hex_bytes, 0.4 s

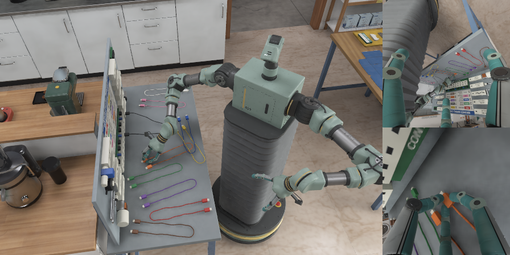R -315 1473 1090, -62 71 -33, 63 71 33, 15, tips 0 -14 147, 15 6 147, -15 7 148. L 285 1206 710, -41 85 34, -23 27 -94, 142, tips 0 82 147, 71 -41 147, -71 -41 147. Base. Camera 1491, -3 74 67, 100 4 0

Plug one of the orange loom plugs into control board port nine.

801811813800800800F718008FB7506B77456E69487436E77FC800802800800800000800800800800800800800800800800800800
